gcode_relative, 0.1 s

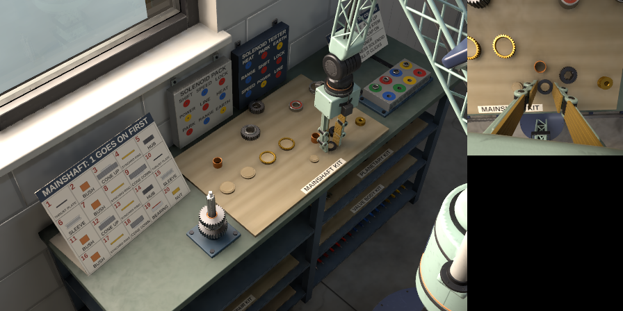R 600 -57 42, 0 0 -100, -17 -98 0, 42. Camera -238 1136 1531, 50 -45 -74, -68 -73 -2

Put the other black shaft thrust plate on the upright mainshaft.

G91 G1 X-0.1 Y0.0 Z4.9 A0.0 B0.0 C0.0 S32.8
